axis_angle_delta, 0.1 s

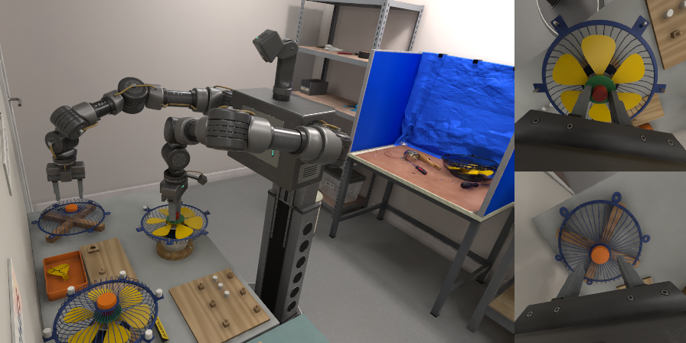R 676 -351 115, 0 0 -100, -96 29 0, 59. L 448 -26 142, 0 0 -100, 77 64 0, 33. Base. Camera 927 823 768, -63 -65 -42, -75 66 11

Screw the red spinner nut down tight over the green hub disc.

right position: 0.0 0.0 0.0
left position: 0.0 0.0 0.0; rotation: 0.00 0.00 1.00 12.0; gripper: 0.0
base: 0.0 0.0 0.0
